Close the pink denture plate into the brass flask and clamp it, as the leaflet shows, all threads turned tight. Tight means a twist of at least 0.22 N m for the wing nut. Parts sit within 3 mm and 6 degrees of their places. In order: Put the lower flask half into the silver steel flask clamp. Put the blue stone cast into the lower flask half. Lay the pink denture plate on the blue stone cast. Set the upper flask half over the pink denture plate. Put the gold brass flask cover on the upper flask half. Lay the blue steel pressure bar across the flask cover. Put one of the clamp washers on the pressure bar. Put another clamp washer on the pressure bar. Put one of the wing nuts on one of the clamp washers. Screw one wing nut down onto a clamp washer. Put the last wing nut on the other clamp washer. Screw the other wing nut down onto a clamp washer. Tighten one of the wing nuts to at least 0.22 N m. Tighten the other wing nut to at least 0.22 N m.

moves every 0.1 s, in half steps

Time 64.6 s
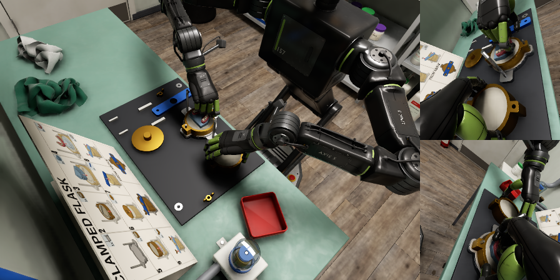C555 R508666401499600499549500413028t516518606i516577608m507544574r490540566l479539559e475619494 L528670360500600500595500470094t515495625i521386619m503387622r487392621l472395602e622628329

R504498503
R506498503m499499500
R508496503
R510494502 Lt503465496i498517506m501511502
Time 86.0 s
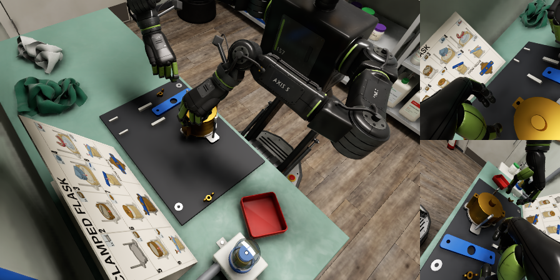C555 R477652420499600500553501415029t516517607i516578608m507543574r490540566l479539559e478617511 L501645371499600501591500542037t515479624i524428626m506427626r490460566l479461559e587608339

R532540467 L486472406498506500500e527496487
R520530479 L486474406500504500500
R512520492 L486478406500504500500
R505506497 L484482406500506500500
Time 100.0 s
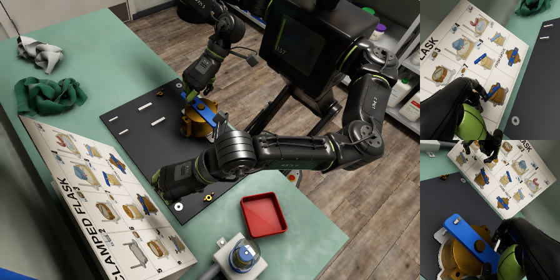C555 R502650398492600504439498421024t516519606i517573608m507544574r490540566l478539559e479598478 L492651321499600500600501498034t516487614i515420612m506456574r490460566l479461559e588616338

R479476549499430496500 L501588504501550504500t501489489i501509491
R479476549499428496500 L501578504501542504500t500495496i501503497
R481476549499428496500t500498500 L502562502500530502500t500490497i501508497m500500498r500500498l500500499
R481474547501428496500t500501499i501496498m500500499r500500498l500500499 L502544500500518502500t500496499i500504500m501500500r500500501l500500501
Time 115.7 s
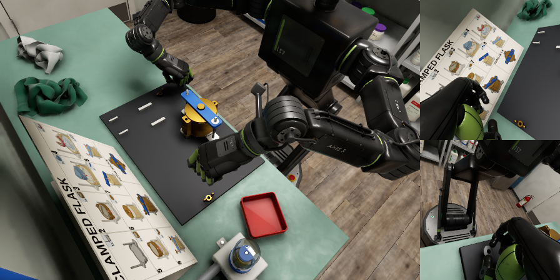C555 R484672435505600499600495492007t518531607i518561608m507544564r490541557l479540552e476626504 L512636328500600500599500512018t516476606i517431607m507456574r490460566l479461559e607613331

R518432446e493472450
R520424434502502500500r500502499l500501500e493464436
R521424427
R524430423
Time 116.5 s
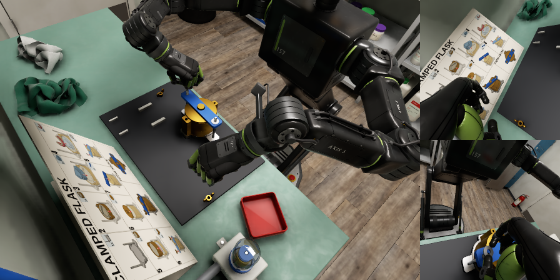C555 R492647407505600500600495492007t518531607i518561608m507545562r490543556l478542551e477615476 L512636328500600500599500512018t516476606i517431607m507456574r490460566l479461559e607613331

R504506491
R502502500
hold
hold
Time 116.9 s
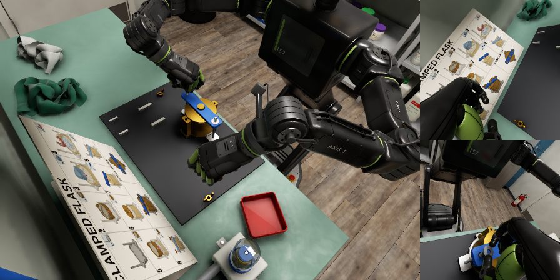C555 R493648405504600500600496492007t518531607i518561608m507545562r490543556l478542551e477616474 L512636328500600500599500512018t516476606i517431607m507456574r490460566l479461559e608613331

hold
hold
hold
R499498504e500492498 L502498502
hold
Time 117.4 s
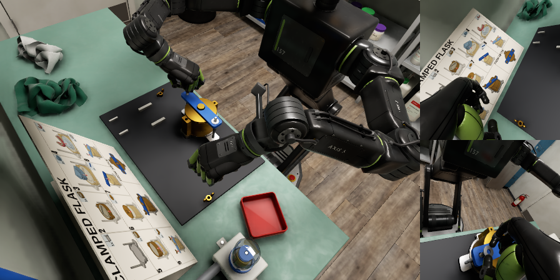C555 R493648405504600500600496492007t518531607i518561608m507545562r490543556l478542551e477615474 L512636328500600500599500512018t516476606i517431607m507456574r490460566l479461559e608613331

hold
hold
R502502502
R502506502
R501508504
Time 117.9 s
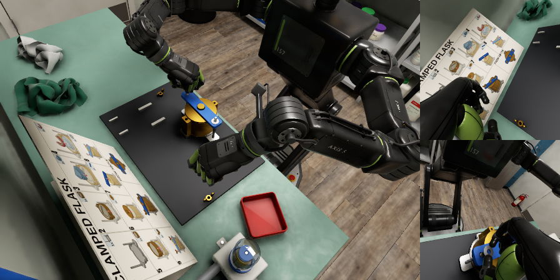C555 R493649405504600500600496492007t518531607i518561608m507545562r490543556l478542551e477615475 L512636328500600500599500512018t516476606i517431607m507456574r490460566l479461559e608613331

R501508504
R500506502
R500504500t498503498
R502504500
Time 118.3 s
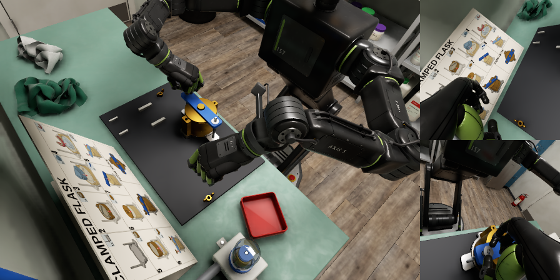C555 R493651405504600500600496492008t518531607i518561608m507545562r490543556l478542551e477616475 L512636328500600500599500512018t516476606i517431607m507456574r490460566l479461559e608613331

R504504503
R502504502
hold
hold
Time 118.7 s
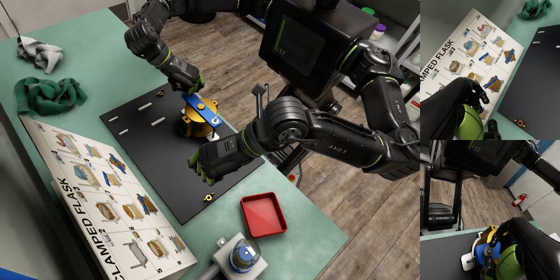C555 R493652405504600500600496492008t517531607i518561608m507545562r490543556l478542551e477617475 L512636328500600500599500512018t516476606i517431607m507456574r490460566l479461559e608613331

hold
Lt501500501i500499502
Lt501505509i498492511
Lt502518517i497478517
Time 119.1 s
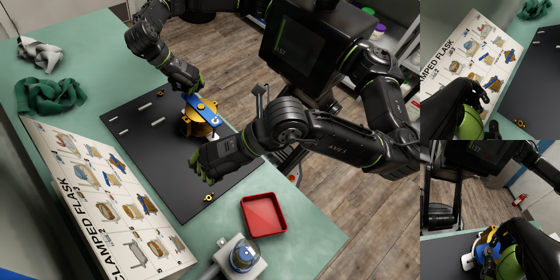C555 R493652405504600500600496492007t517531607i518561608m507545562r490543556l478542551e477617475 L512636328500600500599500512023t517479612i516425615m507456574r490460566l479461559e608613331

Lt499530516i498471514
Lt498530507i500477505
Lt498518500
Lt498508498i501495498
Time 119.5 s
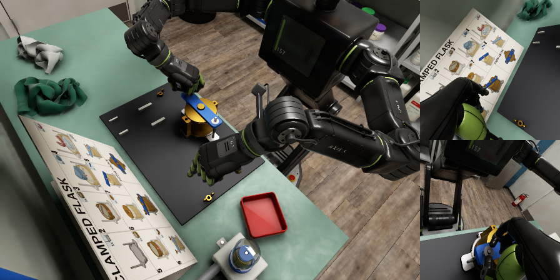C555 R493652405504600500600496492007t517531607i518561608m507545562r490543556l478542551e477617475 L512636328500600500599500512066t516510623i515401626m507456574r490460566l479461559e607613331

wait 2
Lt500501500
R500500502
R500506502
R502512502
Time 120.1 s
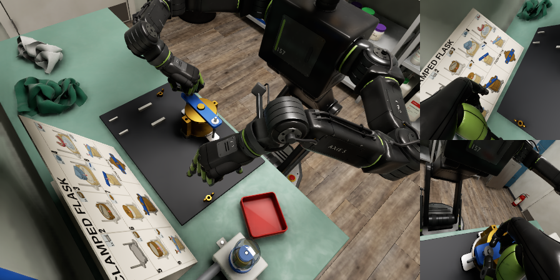C555 R493652405504600500600496492007t517531607i518561608m507545562r490543556l478542551e477617475 L512636328500600500599500512070t515513623i515399625m507456574r490460566l479461559e607613331

R502512502
R500510502t500502499i501496498
Rt500501500i500499500
Rt500498500i500502500
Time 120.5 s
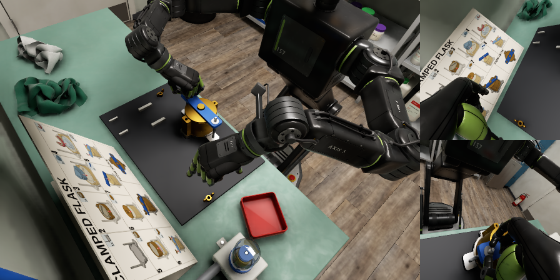C555 R493655405504600500600496492008t517531607i518562608m507545562r490543556l478542551e477618475 L512636328500600500599500512070t515512623i515399625m507456574r490460566l479461559e607613331

Rt500496501i500504500
R502498502t500492501i499508500m500499502r500499501l500499501
Rt500495501m500499506r500499502l500500503
Rt500497499r500498506l500499504
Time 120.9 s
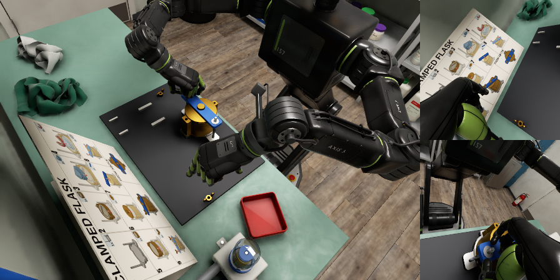C555 R493655405504600500600496492017t517524608i517568608m507544565r490542557l478541552e477618475 L512636328500600500599500512070t515512623i515399625m507456574r490460566l479461559e608613331

Ri500501499m500500506r500499504
R502494502500502502500m499500506r500497504l501498505 L502502502t500491501i500508500
R499482504500508502500m499500505r500498503l501498503 L502514502t500488501i500511500
R495472507498518500500m500500504r500499503l501499503 L502530502t500486501
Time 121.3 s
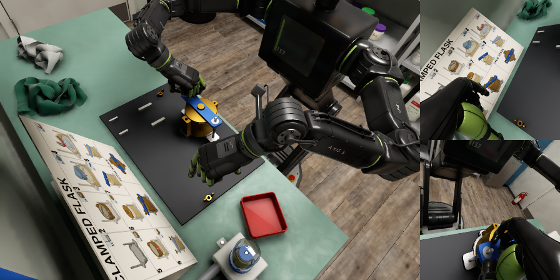C555 R492653405504600500599496489018t517524607i517569607m506544572r490539563l478539558e477617476 L512637328500600500599500512060t515507624i515407626m507456574r490460566l479461559e608614331

R490474510498536500500 L500546502t500490501i500510500
R485478516500552500500m500500501r500500502l500500501e493488560 L500562502i500512500
R482480519500562500500r500501502l500500501e495486572 L499572504498500498500t500497498i500512500
R480480521500566500500e498492577 L501574504t500492499i500511499
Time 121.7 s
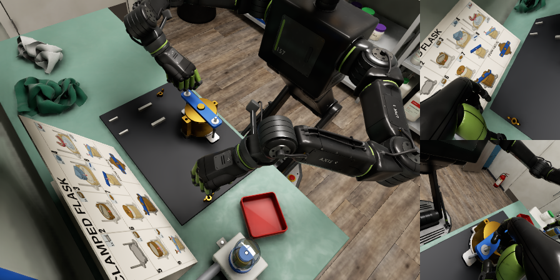C555 R489648408503600498589496455018t517524607i517569607m506544574r490539565l479539559e475615488 L512650328500600500599500512043t515496625i515420626m507456574r490460566l479461559e609620330

R478482520498570500500e502492578 L502570502t500490500i500505500
R480480519498570500500e507484574 L500556500t500489500i500505500
R480482521500570500500e510486569 L502540500t500489500i500503500
R480480519500570500500 L502522502t500499500i500501500
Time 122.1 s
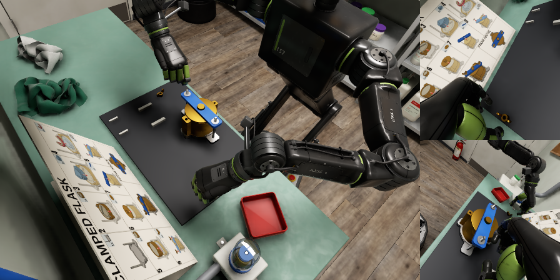C555 R484644412502600496554496416018t517524607i517569607m506544574r490540566l479539560e477612505 L512663328501600500599499512027t515484624i515427625m507456574r490460566l479461559e611626330

R480482519500570500500 L502510502t500498499i500506499m500500499r500500499
R480484519500570500500 Lt500496500i500501500m499500500r500500501
R480482519500570500500 L502498500t500495500
R480484519502568500500 Lt500500501m500500501r500500501
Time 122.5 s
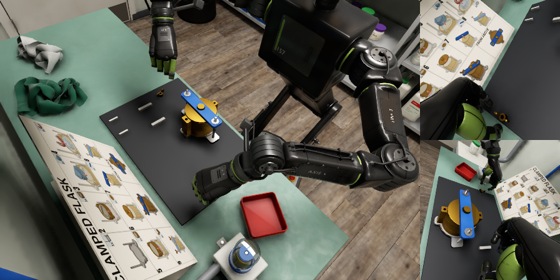C555 R480641415500600496511496401018t517524607i517569607m506544574r490540566l479539560e480609515 L512665328501600500599499512022t515480624i515430625m506456574r490460566l479461559e611626330

R481484517502570498500e509478518 Lt500497499i500505499m500500499r500500499
R481486517500570498500e508476510 Lt500498500i500501500m501500500r500500499
R479486517500570500500 Lt500493499i500505499m500500499r500500499l500500499
R478486518502570500500 Lt500500501i500497501m500500501r500500501l500500501
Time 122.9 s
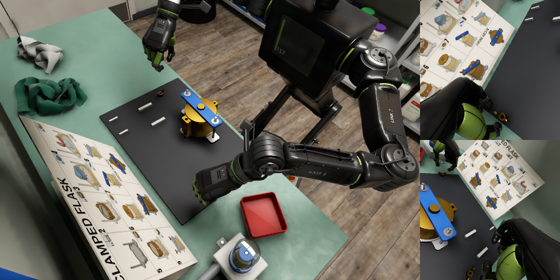C555 R474638420499600497453497412018t517524607i517569607m506544574r490540566l479539560e481605518 L512665328501600500599499512018t515477624i516431625m507457574r490460566l479461559e611627330

R481484517502570498500 Lt500501500l500500501
R481486517500568498500 Ll500500501
R483488515500560500500 Li499499500
R487490514502552500500e498474475
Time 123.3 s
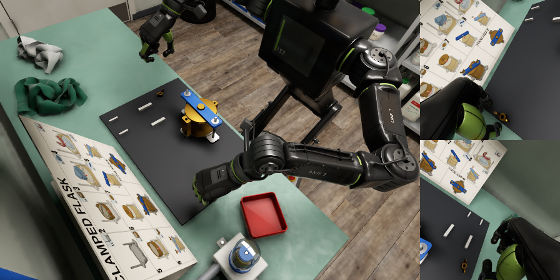C555 R470636423499600497417497444018t517524607i517569607m506544574r490540566l479539560e481601514 L512665328501600500599499512020t515478624i516429626m506457574r490460567l479461560e611626330

R490492510502538498500 Lr500500499
R495492505500524500500
R499496504500512500500
hold
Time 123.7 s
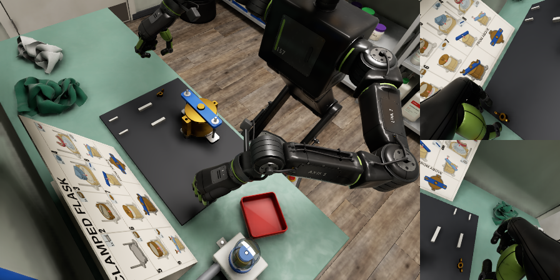C555 R468635425499600498407498463018t517524607i517569607m506544574r490540566l479539560e481598511 L512665328501600500599499512020t515478624i515429626m506457574r490460566l479461560e611626330

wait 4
R502498498
hold
hold
hold
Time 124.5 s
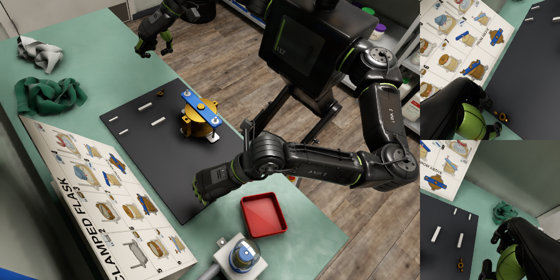C555 R468635424499600498407498463018t517524607i517569607m506544574r490540566l479539560e481598510 L512665328501600500599499512020t515478624i515429626m506457574r490460566l479461560e611626330

L502510500
L502522500
L504530501
L504528501500498500500
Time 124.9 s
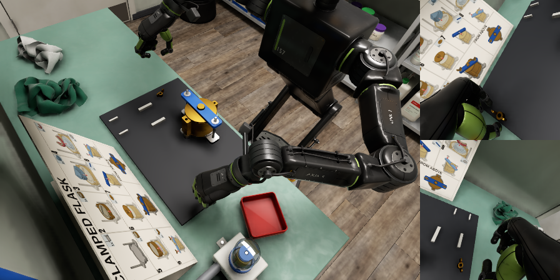C555 R468635424499600498407498463018t517524607i517569607m506544574r490540566l479539560e481598510 L512669328501600500599499512020t515478624i515429626m506457574r490460566l479461560e611628330

L502524500
L502520500
L502514502
L502506502
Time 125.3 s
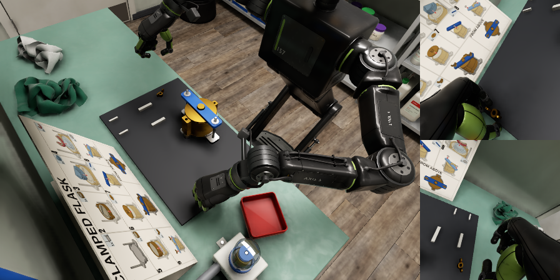C555 R468635424499600498407498463018t517524607i517569607m506544574r490540566l479539560e481598510 L512674328501600500599499513020t515478624i515429626m506457574r490460566l479461560e612631330

L502502500
Lt500496500i500505500
hold
Lt500496500i500506500
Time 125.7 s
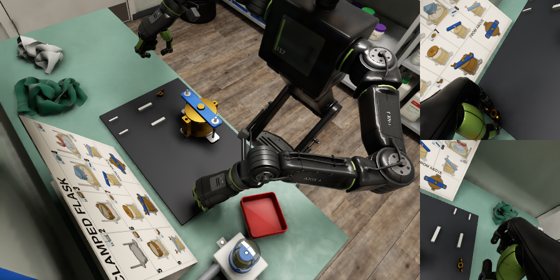C555 R468635425499600498407498463018t517524607i517569607m506544574r490540566l479539560e481598510 L512674328500600500599500513016t515474624i515430626m506457574r490460566l479461560e612631330

L502502500t500496500i501507499
R504498501 Li501507499
Lt500497500i501508499
Lt500497500
